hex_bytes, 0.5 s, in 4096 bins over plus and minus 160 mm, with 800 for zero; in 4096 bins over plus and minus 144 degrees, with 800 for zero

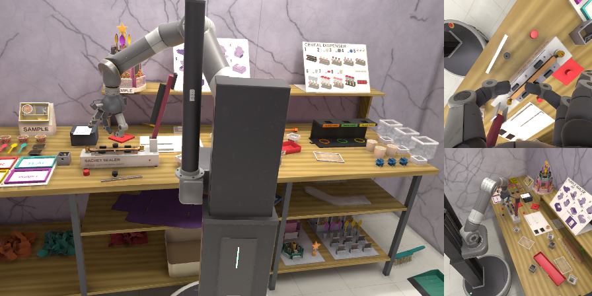R -425 565 1377, -3 100 -3, -78 -1 63, 25, tips 0 -26 158, 30 122 160, 0 23 160, -30 125 157. Base. Camera 739, 3 40 92, 100 -7 0

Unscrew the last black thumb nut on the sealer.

6FF9419207FF7D9A5FD54800800800800800800800800800800800800800800800
